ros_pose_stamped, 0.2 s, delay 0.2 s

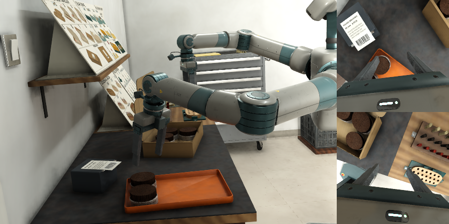R 677 -282 169, -1 0 -100, 42 -91 0, 100. L 708 397 90, 24 -13 -96, -47 -88 0, 100. Base. Camera 332 1547 519, 24 -94 -23, -97 -23 -8
right_pose: {position: {x: 0.6765, y: -0.2817, z: 0.1687}, orientation: {x: -0.976, y: -0.218, z: 0.003, w: 0.001}}
right_gripper: {position: 0.0997}
left_pose: {position: {x: 0.7076, y: 0.3971, z: 0.0898}, orientation: {x: 0.961, y: -0.237, z: 0.134, w: 0.036}}
left_gripper: {position: 0.1001}
base: {forward: 0.0000, left: 0.0000, turn_left: 0.000}

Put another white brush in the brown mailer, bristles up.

right_pose: {position: {x: 0.6767, y: -0.2816, z: 0.1685}, orientation: {x: -0.976, y: -0.218, z: 0.004, w: 0.001}}
left_pose: {position: {x: 0.7074, y: 0.4647, z: 0.0778}, orientation: {x: 0.962, y: -0.237, z: 0.135, w: 0.033}}
